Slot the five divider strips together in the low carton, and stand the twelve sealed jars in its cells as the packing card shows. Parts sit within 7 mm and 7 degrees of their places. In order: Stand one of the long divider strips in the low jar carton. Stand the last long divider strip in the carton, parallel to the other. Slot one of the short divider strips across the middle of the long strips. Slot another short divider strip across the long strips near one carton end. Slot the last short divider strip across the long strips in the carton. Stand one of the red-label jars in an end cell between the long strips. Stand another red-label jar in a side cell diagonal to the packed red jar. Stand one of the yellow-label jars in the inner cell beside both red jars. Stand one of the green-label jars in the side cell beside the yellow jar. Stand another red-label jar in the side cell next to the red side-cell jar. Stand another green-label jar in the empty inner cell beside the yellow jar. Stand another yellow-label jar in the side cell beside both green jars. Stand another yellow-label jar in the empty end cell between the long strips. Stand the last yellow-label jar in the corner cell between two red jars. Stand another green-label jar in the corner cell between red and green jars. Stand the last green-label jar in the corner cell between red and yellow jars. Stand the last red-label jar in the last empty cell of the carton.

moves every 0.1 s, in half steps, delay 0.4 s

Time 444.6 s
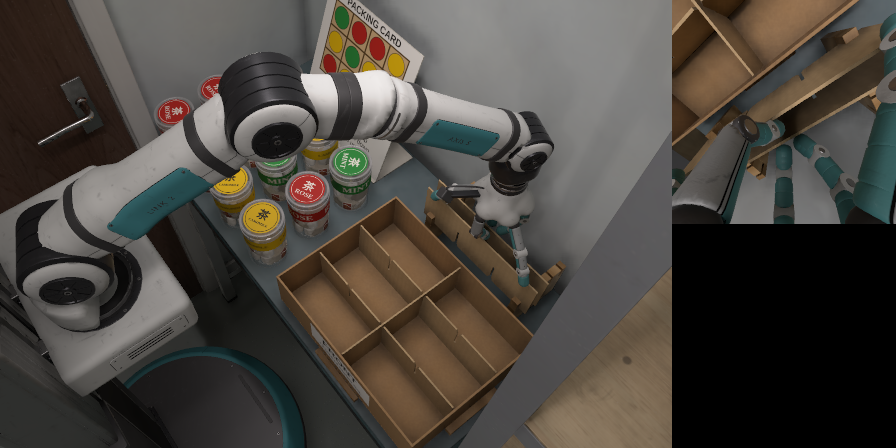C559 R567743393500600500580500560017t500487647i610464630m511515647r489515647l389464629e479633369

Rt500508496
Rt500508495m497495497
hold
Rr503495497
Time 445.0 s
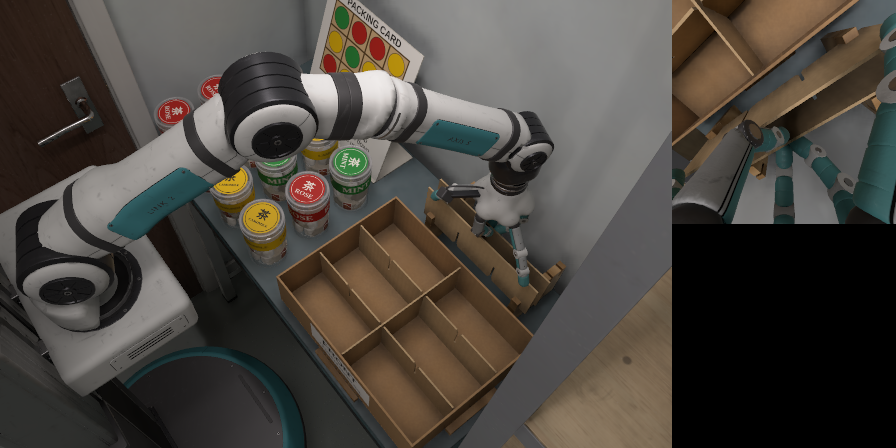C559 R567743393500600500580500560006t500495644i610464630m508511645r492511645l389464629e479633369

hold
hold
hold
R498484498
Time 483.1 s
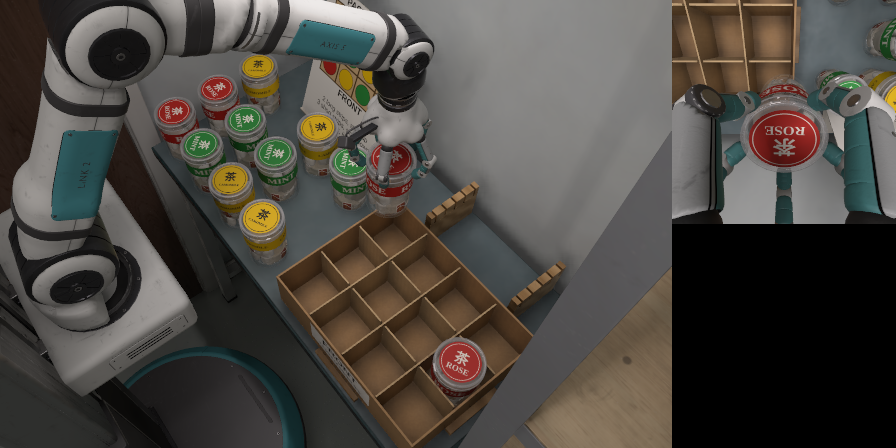C559 R523714409500600500530500595083t500451646i547485646m529540646r471540646l453485646e443602369

R560498407
R558498409
R552500419
R544500430
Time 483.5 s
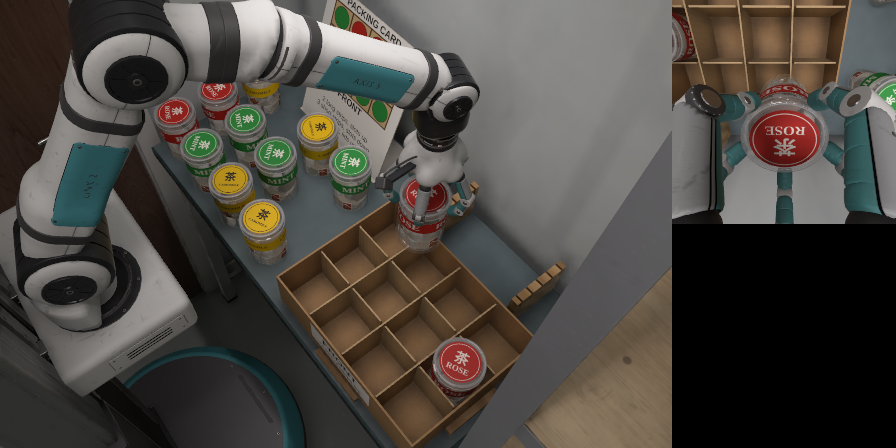C559 R534714393500600500530500595083t500451646i547484646m530540647r472541646l453485646e449604364

R531498451
R519496470
R508496486
hold
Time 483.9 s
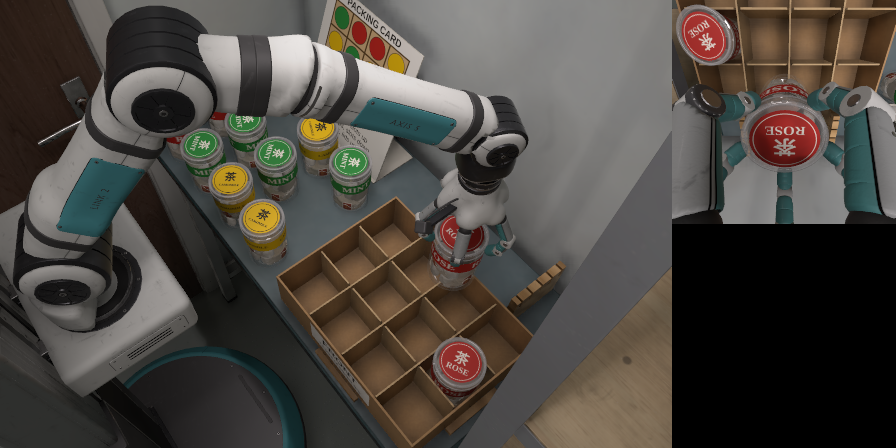C559 R548714372499600500530500595083t500451646i547484646m530540647r472541646l453485646e456608358

hold
hold
hold
hold
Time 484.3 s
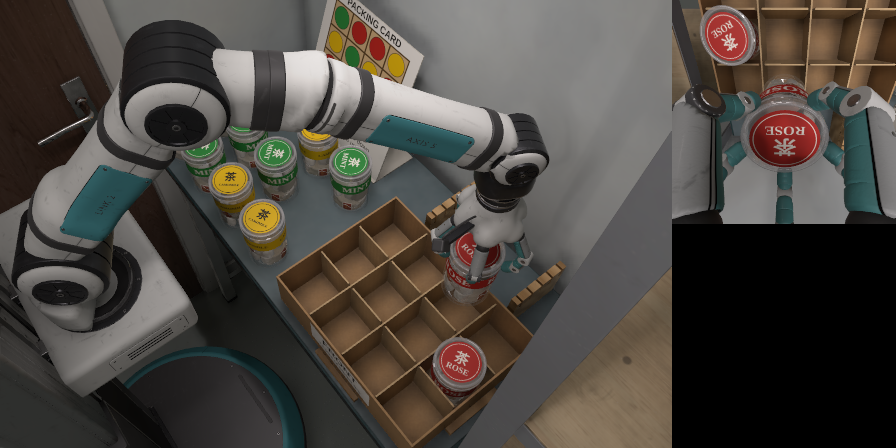C559 R553714367500600500530500595083t500451646i547484646m530540647r472541646l453485646e460610356

R496498501
hold
R496498501m490487497r509487497l515504497
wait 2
R498518498
R497538496
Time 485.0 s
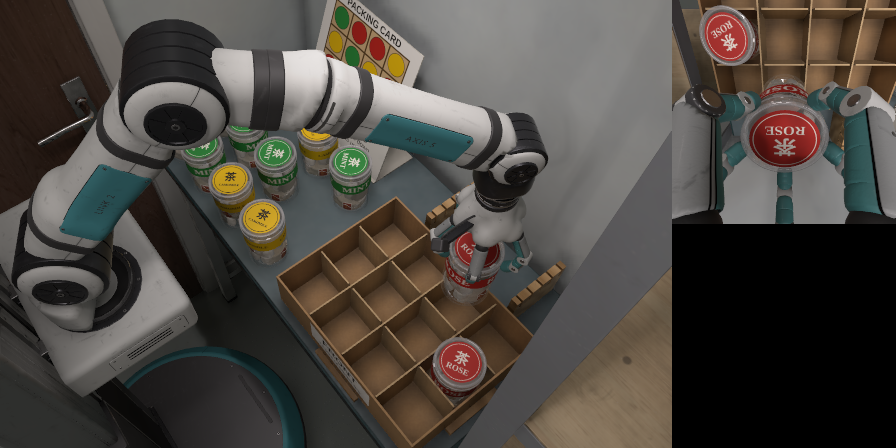C559 R552714367500600500530500595083t500451646i547484646m530540647r472541646l453485646e460610356

R499552496502500500500
R500556498
R498556498
R498558498
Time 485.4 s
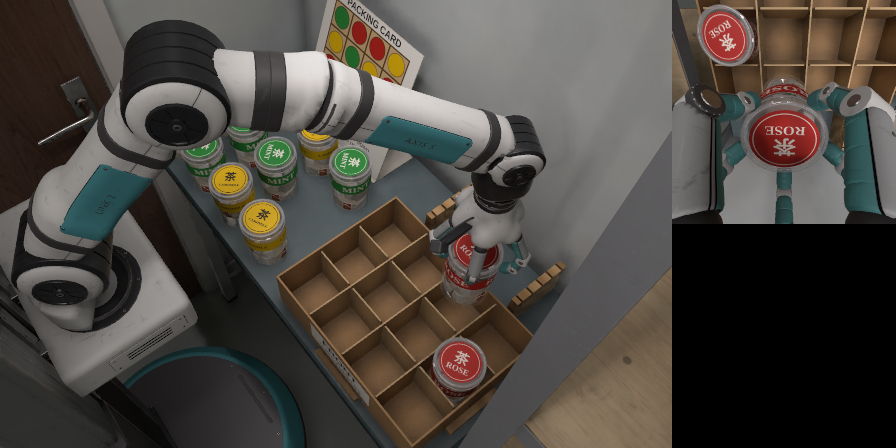C559 R552717367500600500530500595083t500451646i547485646m529540647r471540646l453485646e460610356

R498570498
R498584498
R498578500
R498560500t500511497l515506496
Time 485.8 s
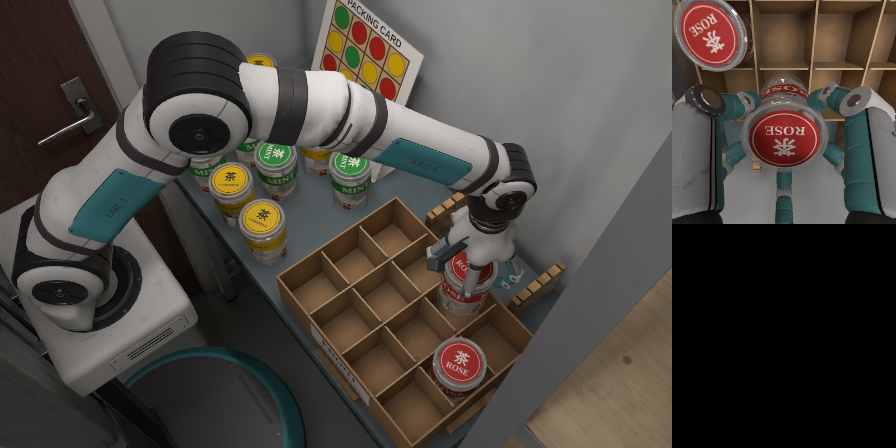C559 R552729367500600501530500595083t500451646i547485646m529540647r471540646l453485646e464614356

R498540500
R496524499
R498510498
hold
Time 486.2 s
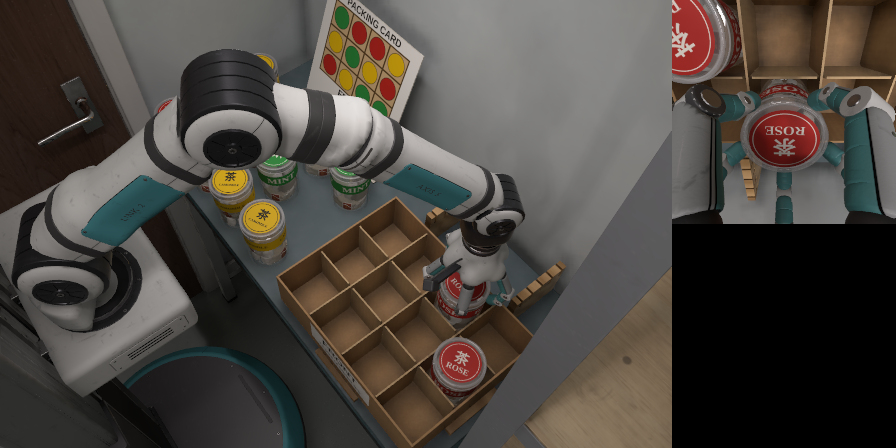C559 R552746367500600500530500595083t500451646i547485646m529540647r471540646l453485646e471620357

hold
Rt500505499i492502499m495493499r505493499l507503499
R498500500500498500500t500499500i499500500m500499500r500499500l501500500
Ri501500500m500501500r500501500l499500500
Rm500501500r500501500
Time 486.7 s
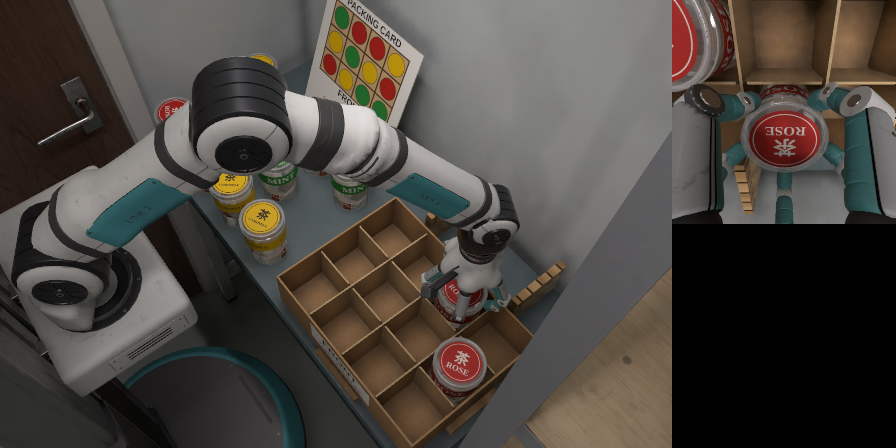C559 R552751367500600500530500595083t500451646i547485646m529541647r471541646l454485646e474623357

R498500498t500499500i501500500m501501500r500501500l499500500
R498498498r499501500l499500500
R498484498t500495500i505498500m503504500r497504500l495498500
R496466501t500494500i506498500m504505500r496505500l494498500
R489456504m503504500
R475458509r498502500
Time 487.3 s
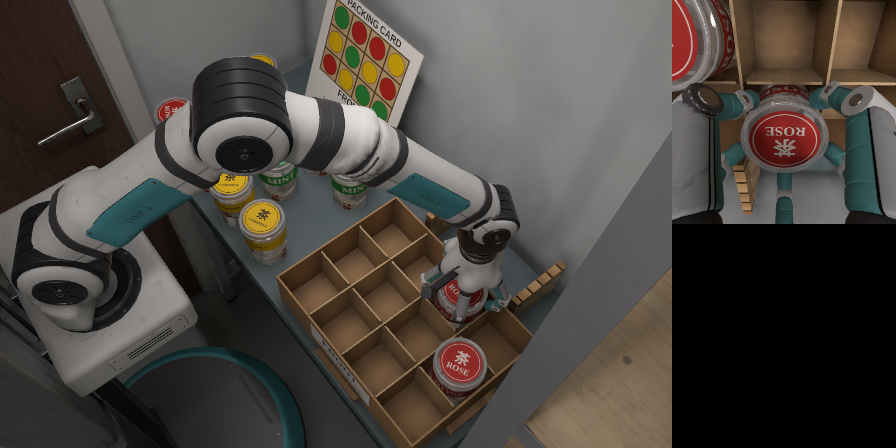C559 R552751367500600500529500596087t500449646i549484647m531543647r470542647l451485646e474623357

R453466519
R431472532500502500500
R412482539t500499501
R404492543500502500500
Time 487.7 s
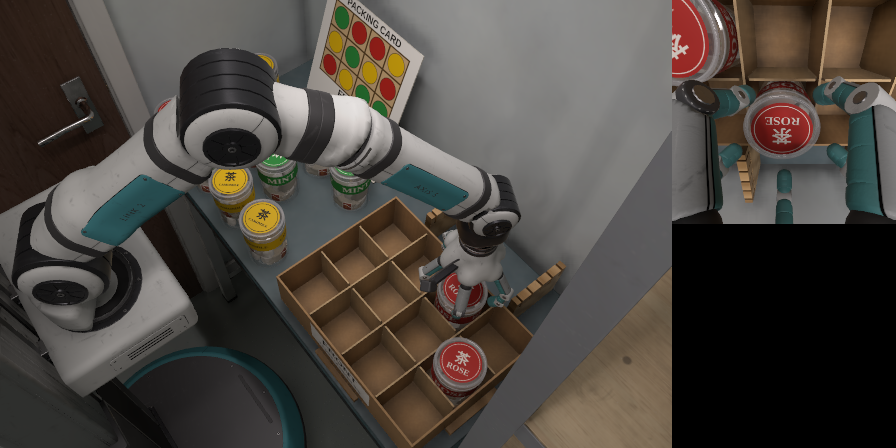C559 R551744367500600500529500596098t500444646i554483647m534547647r467547647l446483646e471620357

R402498543
R402500543
R402500543500502502500
R404500541
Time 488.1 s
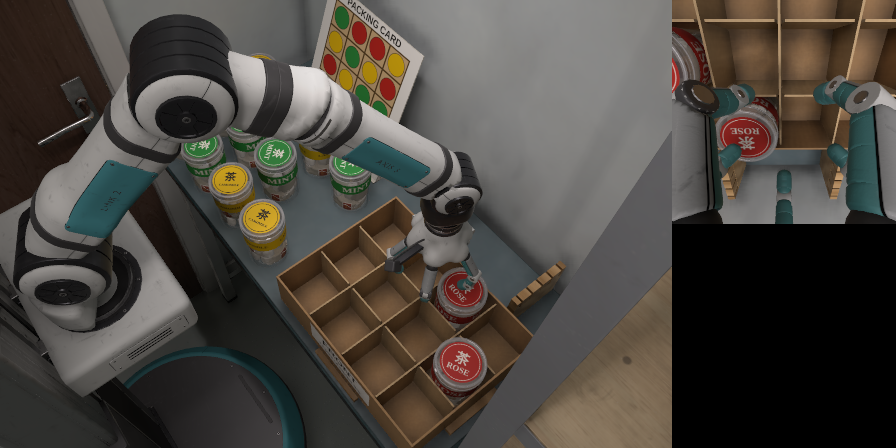C559 R536740374500600500530500595099t500443647i555482647m534547647r466547647l446483646e461611359

R404500541
R402500541500502500500
R402500543
R404500543
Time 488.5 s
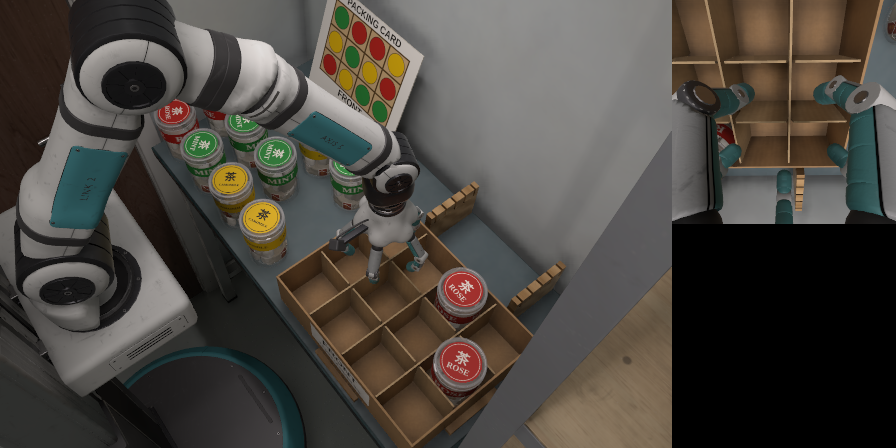C559 R515740383500600500532500595099t500442647i555482647m534547647r466547647l446483646e449604362

R404500541
R404500541500502502500
R404502541
R408504540
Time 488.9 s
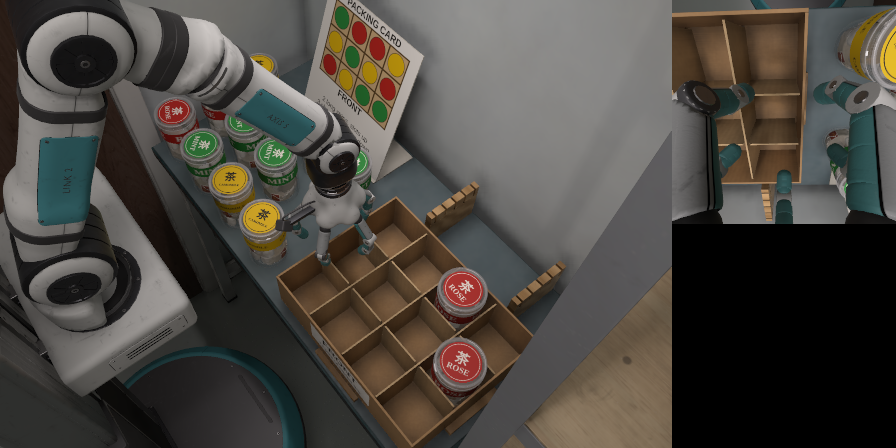C559 R494740392501600499533500595099t500442647i555482647m534547647r466547647l446483646e437599364

R419516534502502502500
R436526527
R459526518
R476520511
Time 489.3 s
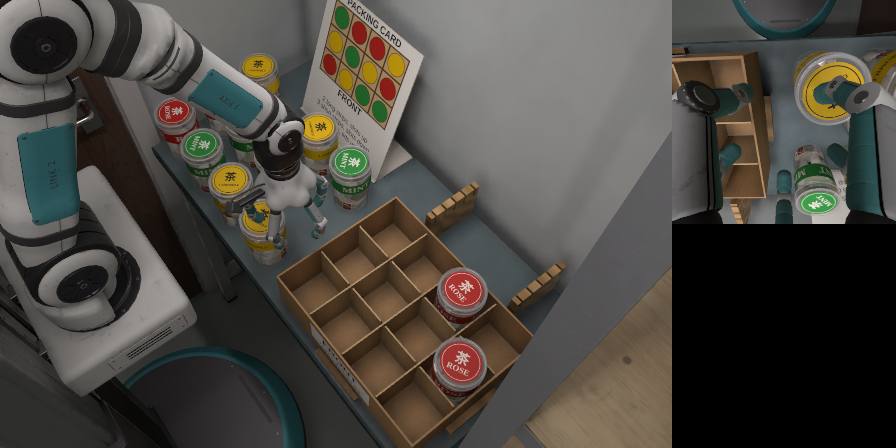C559 R474741401501600499533501594099t500442647i555482647m534547647r466547647l446483646e427596365

R489512504
hold
hold
R501498496
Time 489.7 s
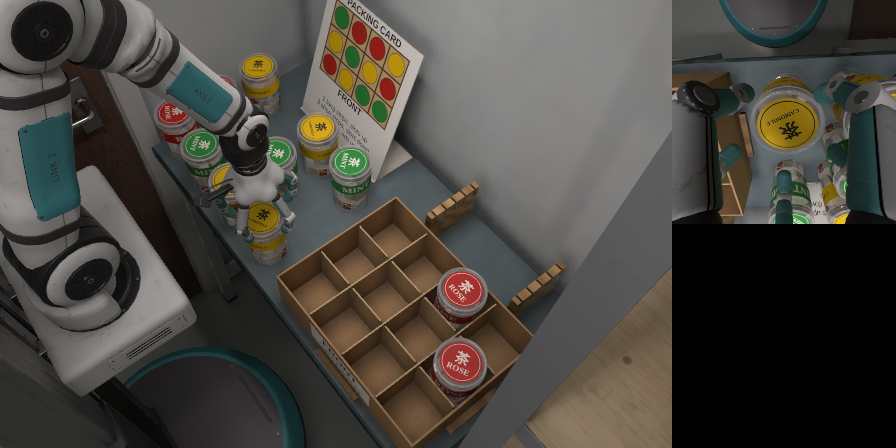C559 R461746406500600499534500594099t500442647i555482647m534547647r466547647l446483646e424596368

hold
hold
hold
R503500495
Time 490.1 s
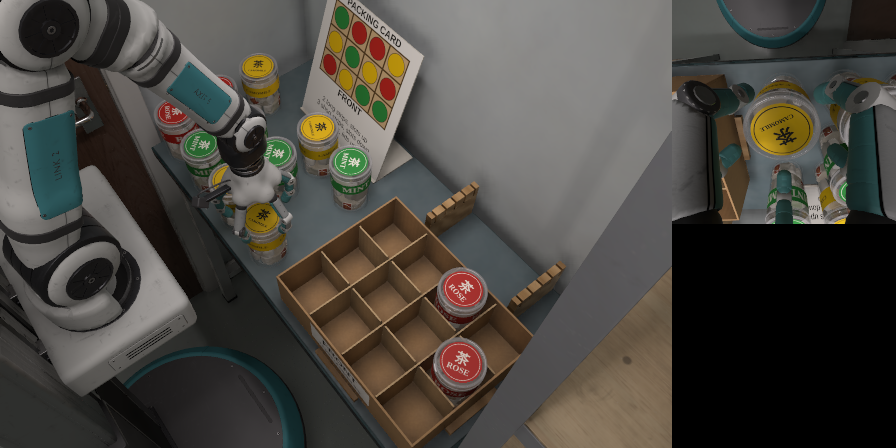C559 R460747407500600500534500594099t500442647i555482647m534547647r466547647l446483646e425596370

hold
hold
R500498498
hold
R500504498t500503500i497501500m498497500r502497500l503501500
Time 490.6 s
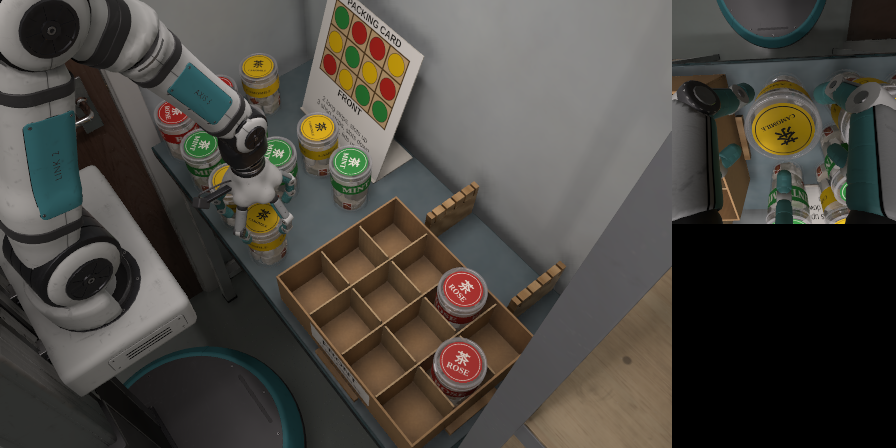C559 R461747407500600500534500594099t500442647i555482647m534547647r466547647l446483646e425596369

R502514498t500505500i495501500m497496500r503496500l505501500
R502520500r503496500
R502520500t500505500i495501500m497496500r503496500l505501500
R502514498t500505500i495502500m497496500r503496500l505502500
R502506498t500505500i495502500m497496500r503496500l505502500
R499492496t500506500i495502500m497496500r503496500l505502500
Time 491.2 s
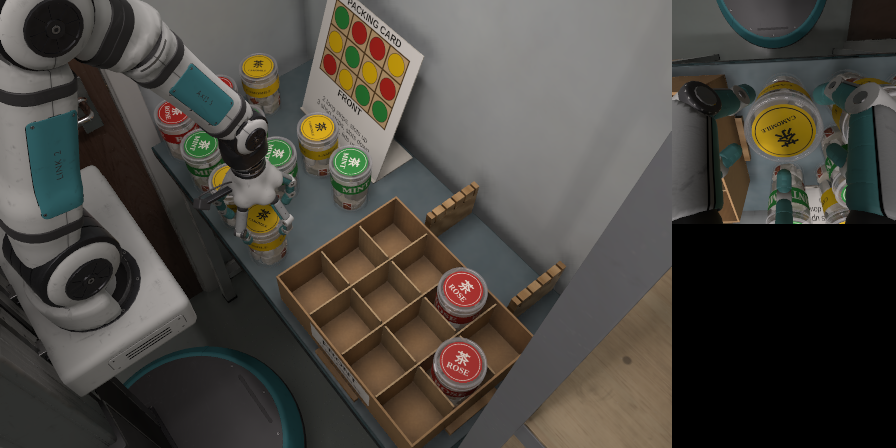C559 R461748407500600500534500594095t500445647i553483647m533545647r468545647l448483646e426597371

R499476496t500502500i498501500m499498500r501499500l501500500
R503452493t500506499i493502499m495493499r504493499l507502499
R510424490500498500500t500510497i486504497m491488497r508488497l514504497
R524410479500494500500t500513497i483505496m490485496r510485496l517505496
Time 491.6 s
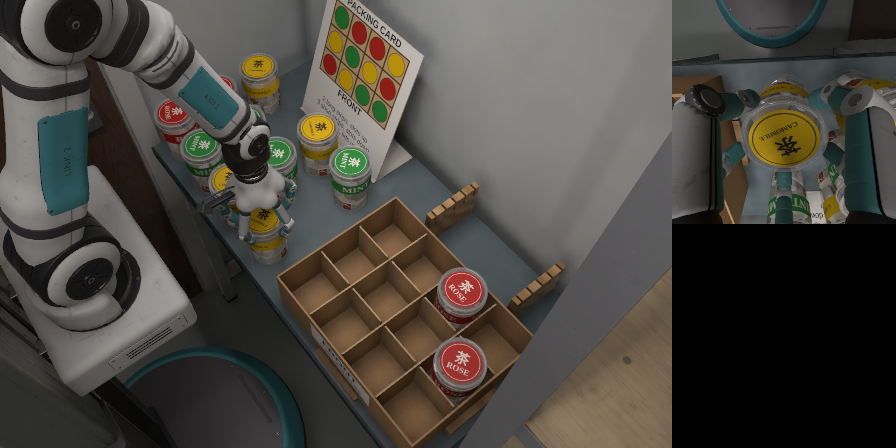C559 R461752407500600500534500594085t500450647i548484647m530541647r471541647l452485647e429598373

R542408465500490500500t500512497r510486496
R554410455500490500500
R558412452500488500500
R564422449498486500500
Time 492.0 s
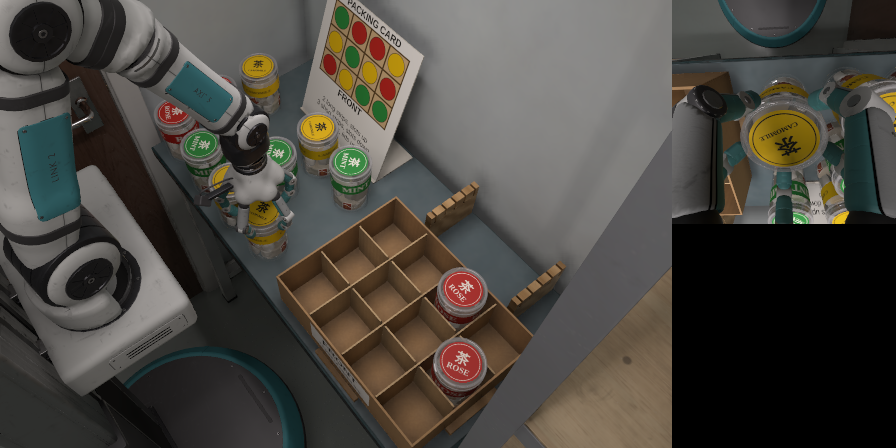C559 R462742406500600500534500594083t500451647i547485647m529540647r471540647l453485647e422595366

R573436443498484500500
R582458437498484500500
R587480432500482500500
R590496428500482498500
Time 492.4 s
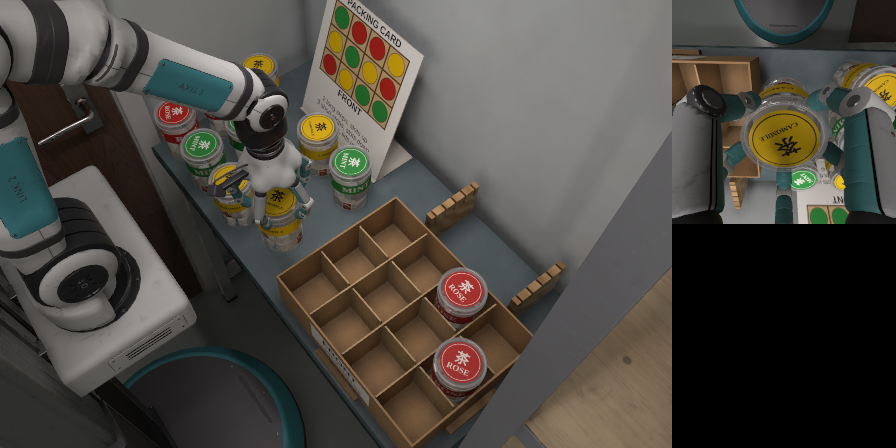C559 R472723398500600501527499596082t500451647i547485647m529540647r471540647l454485646e411592353

R592502427498482498500
R592502427498480498500
R592502427498480498500
R590504428500482498500
